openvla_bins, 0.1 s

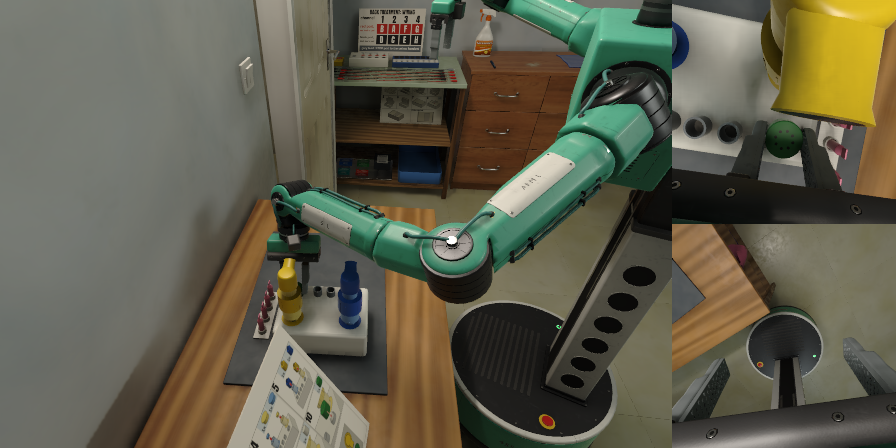R 285 -476 1066, 2 79 62, 48 -55 68, 110. L -92 143 888, -1 95 31, -100 -3 7, 33. Base. Camera 764, -2 -79 -62

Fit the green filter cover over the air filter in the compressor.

128 128 128 128 128 128 255 128 128 128 128 128 127 108 128 128 128
